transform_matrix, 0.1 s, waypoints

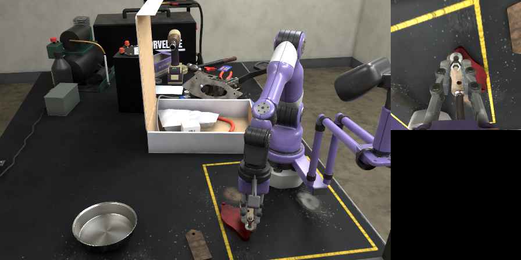R 168 254 78, 0 0 -100, 97 -23 0, 15. Camera 385 883 658, -12 -87 -48, -99 14 0
matrix: 0.233 0.973 -0.004 0.168 0.973 -0.233 0.002 0.254 0.001 -0.005 -1.000 0.078; gripper: 0.015

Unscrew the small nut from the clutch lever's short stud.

matrix: -0.424 0.906 -0.004 0.168 0.906 0.424 -0.001 0.254 0.001 -0.004 -1.000 0.079; gripper: 0.011
